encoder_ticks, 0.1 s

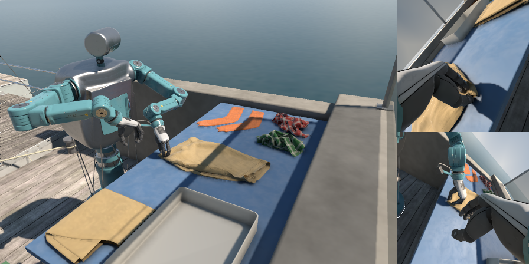R joints 107 61 -91 108 112 -61 -31, 483 -203 165, 0 -1 -100, 28 96 -1, 38, tips 15 20 124, 21 73 126, 4 73 125. L joints 71 18 -81 107 25 -79 66, 502 -25 17, 8 -3 -100, -93 36 -8, 17, tips 15 -25 125, 21 -55 126, 4 -59 126. Torso joints 230. Base. Camera 1337 -916 752, -51 73 -46, 83 56 -3
3262,2743,1014,3278,3320,1359,1693,38,15,20,124,21,73,126,4,73,125,2856,2255,1124,3269,2327,1154,2797,17,15,-25,125,21,-55,126,4,-59,126,230,0,0,2048

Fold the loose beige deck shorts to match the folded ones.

3262,2742,1014,3277,3321,1359,1692,38,15,20,124,21,74,125,4,74,125,2852,2255,1120,3262,2315,1163,2797,2,15,-34,124,21,-47,125,4,-53,125,230,0,0,2048
